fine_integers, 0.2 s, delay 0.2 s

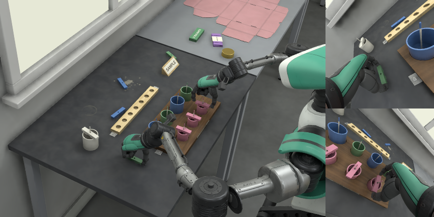R 518 -143 65, 1 1 -100, 100 0 1, 41, tips 15 8 125, 15 85 126, 7 44 66, -10 41 58, -22 41 53. L 620 214 15, 1 0 -100, -100 2 -1, 41, tips 15 -9 125, 15 -86 126, 7 -44 72, -10 -41 64, -21 -39 58. Base. Camera 88 1191 1191, 31 -70 -65, -89 -46 7
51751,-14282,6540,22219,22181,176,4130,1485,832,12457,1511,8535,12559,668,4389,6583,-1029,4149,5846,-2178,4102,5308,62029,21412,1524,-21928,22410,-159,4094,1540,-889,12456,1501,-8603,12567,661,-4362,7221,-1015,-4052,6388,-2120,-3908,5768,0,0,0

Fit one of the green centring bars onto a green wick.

53288,-16405,12720,22208,22184,180,4831,1487,357,12455,1513,8995,12557,668,4377,7313,-1015,4047,6552,-2120,3932,5753,62045,21030,3530,-21926,22412,-160,2594,1540,-1489,12456,1501,-8003,12567,662,-4362,6825,-1015,-4052,6088,-2101,-4010,5419,12,-5,1
